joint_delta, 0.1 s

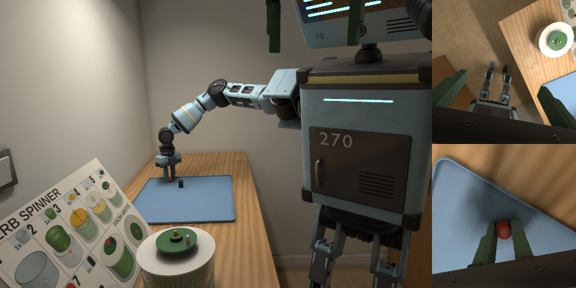R joints 59 102 -93 73 114 -54 59, 163 -760 20, 0 0 -100, -99 12 0, 23. L joints 143 -10 -118 25 -41 115 -145, 486 30 530, 1 0 -100, 0 -100 0, 110. Torso joints 511. Base. Camera 915 214 493, -72 -65 -25, -66 75 -5

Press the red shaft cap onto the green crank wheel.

R502524531519485471510478 L501501500502500499501500 B500500500
